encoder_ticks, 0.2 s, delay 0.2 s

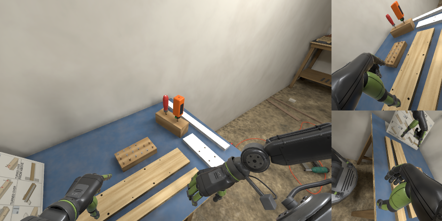R joints 4 101 -47 138 101 -20 -50, 228 -253 901, -1 5 -100, 34 94 4, 55, tips 15 12 124, 21 82 125, 4 81 125, -12 82 122, -27 84 109. L joints 5 13 -27 135 15 -80 4, 380 36 938, 21 -16 -97, -79 55 -26, 68, tips 15 10 123, 15 -102 125, 6 -44 75, -10 -40 67, -21 -39 60. Torso joints 468. Base. Camera 97 -41 1448, 69 -35 -63, -45 -89 0
2091,3199,1514,3616,3200,1817,1478,55,15,12,124,21,82,125,4,81,125,-12,82,122,-27,84,109,2103,2191,1737,3587,2220,1135,2092,68,15,10,123,15,-102,125,6,-44,75,-10,-40,67,-21,-39,60,468,0,0,2048

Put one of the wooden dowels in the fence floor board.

2091,3198,1515,3616,3200,1816,1479,55,15,11,124,21,82,125,4,82,125,-12,82,122,-28,84,109,2204,2191,1703,3488,2284,1127,2082,48,15,-5,122,15,-90,126,7,-44,75,-10,-40,67,-21,-39,60,467,0,0,2048
